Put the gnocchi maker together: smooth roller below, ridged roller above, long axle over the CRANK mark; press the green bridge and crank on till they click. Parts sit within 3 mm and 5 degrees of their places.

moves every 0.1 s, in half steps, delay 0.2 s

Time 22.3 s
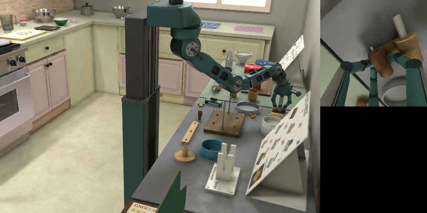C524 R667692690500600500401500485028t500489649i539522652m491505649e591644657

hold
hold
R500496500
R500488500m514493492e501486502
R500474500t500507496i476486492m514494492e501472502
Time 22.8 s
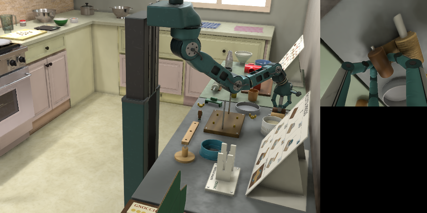C524 R667692690500600500401500485026t500491648i539522652m492505648e591644657

R500462500m514494492e501460502
R500452500t500508495i474485491m515493490e501456502
R500444500t500511494i471484489m518492488e503454501
R499450498t500513492i467482487m520490485e501456502
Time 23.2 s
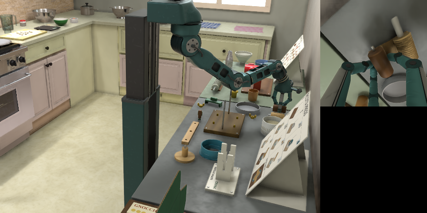C524 R667686690500600500401500485026t500491648i539522652m492505648e591636658

R499456498i466481486m522490484e500456500
R500458500i466481486m521491485e500456500
R500456500i465481486m521491486e501456502
R498458501i465481486m521492486e501458502
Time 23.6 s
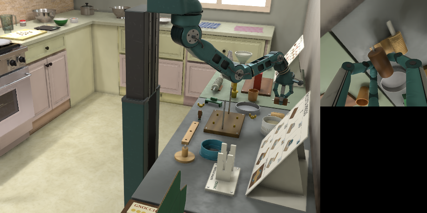C524 R667674690500600501401500485024t500492648i539522652m493504648e591627657

R498458501i465481486m521492486e500458500
R500456500i466481486m521492486e500456500
R500456500i466481486m521492486e500456500
R499456498t501511494i465481486m521493486e500456500
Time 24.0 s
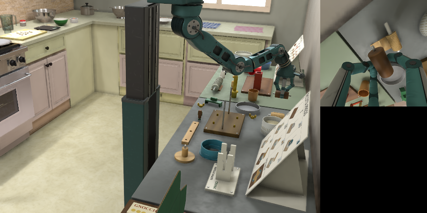C524 R667666690500600500401500485024t500492648i539522652m493504648e591617658

R499456498t501511494i465481486m521493486e500456500
R500458500t501511494i465481486m521493486e500456500
R500466500t501511494i465481486m521493486e500458500
R500478500t501511494i465481486m521494486e500468500
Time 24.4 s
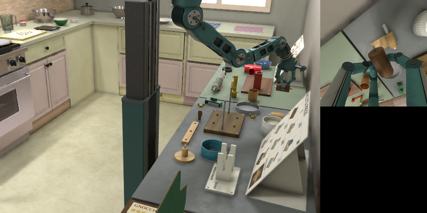C524 R667655690500600501401500485024t500492648i539522652m493504648e591608657

Rt501511494i465481486m521494486
R500498500t501511493i465482485m522494486
Rt501511493i465482485m522494486
R500496500t501510493i465482485m521494486
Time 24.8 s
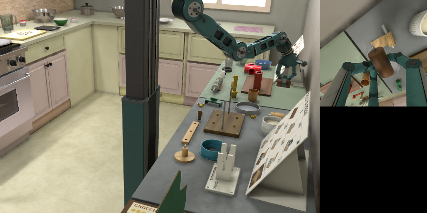C524 R667653690500600500401500485024t500492648i539522652m493504648e591604657

Rt501510494i465482485m522494486
R496498495t501510494i465482485m522495486
R487498475498506501500t501510494i465482485m521495486
R475498452498512501500t501510494i465482485m521495486
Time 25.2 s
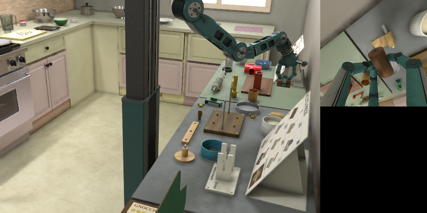C524 R667652690500600501401500485024t500492648i539522652m493504648e590604657

R459498431500518500500t501510494i465482485m521495486
R448498416501522502500t501509495i465482485m521495487
R444496407501524502500t501509495i465482485m521496487
R446496408501524502500t501509495i465482485m521496487
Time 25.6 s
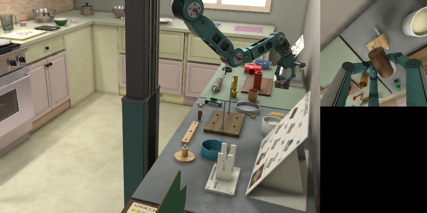C524 R660652679500600500400500495024t500492648i539522652m493504648e583615650

R446498408499524503500t501509495i465482485m521496487
R446498408499526503500t501509495i465482485m521496487
R446498408499526503500t501509495i465482485m521496487
R446498408498524501500t501509495i465482485m521496487
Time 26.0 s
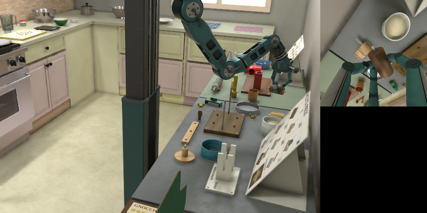C524 R648651658500600501401500514024t500492648i539522652m493504648e573625640

R446498408498524501500t501509495i465482484m521497487
R446498408501524502500t501509495i465482484m521497487
R447498410501524502500t502508495i466482485m521497487
R446498408499524503500t502508496i466483486m521497488
